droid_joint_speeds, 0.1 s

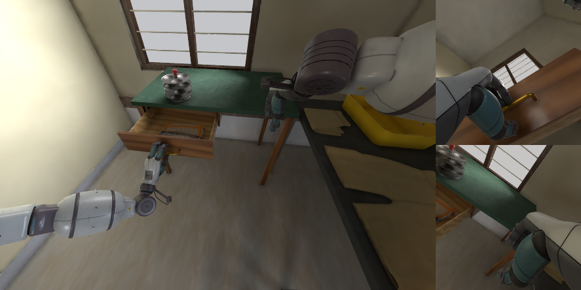R joints 139 52 -98 127 -122 78 -101, 697 -129 934, 6 0 -100, 100 1 6, 55, tips 21 20 153, 30 96 154, 6 96 154. L joints 72 63 -88 104 -87 -82 139, 700 326 700, 99 -3 -13, -13 0 -99, 41, tips 21 -26 153, 29 -87 154, 6 -89 154. Torso joints 286. Base. Head 7 46. Camera 255 9 1237, 69 8 -72, 12 -99 0

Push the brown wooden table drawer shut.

[0.00, 0.00, 0.00, 0.00, 0.00, 0.00, 0.00, 0.54, 0.000, 0.000, 0.000, 0.000, 0.000, 0.000, 0.000, 0.000, 0.000, 0.07, -0.12, 0.09, -0.20, 0.05, 0.15, 0.06, 0.63, 0.000, 0.000, 0.000, 0.000, 0.000, 0.000, 0.010, -0.007, 0.006, 0.000, 0.000, 0.000, 0.00, 0.00, 0.00]
